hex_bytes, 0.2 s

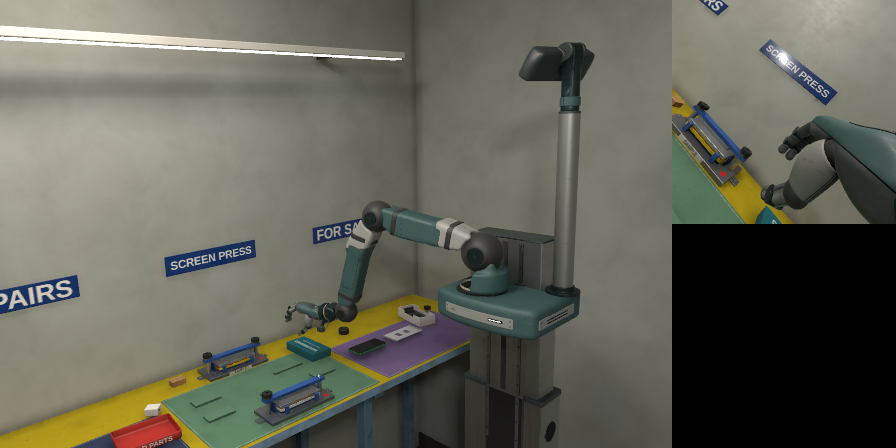R -177 720 1839, -51 78 37, -63 -63 45, 50, tips 15 14 124, 21 80 125, 4 80 125. Base. Camera 871, -1 19 98, 100 4 0

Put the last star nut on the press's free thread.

8008008008008008007A280080080080080080080080080054F800803
